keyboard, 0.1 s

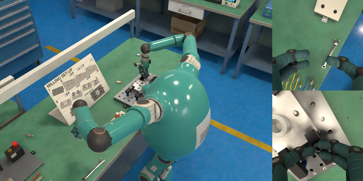R 69 1235 1567, -3 100 0, -41 -1 91, 4, tips 0 -13 129, 12 7 131, -12 9 132. L -257 1147 918, -1 100 0, 95 1 -30, 30, tips 0 24 130, 12 -23 131, -12 -23 131. Base. Camera 1311, 1 66 75, 100 -1 0

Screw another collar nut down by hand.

R> z12 thumb 0 -4 0 index 0 5 0 middle 0 5 -1 L> x1
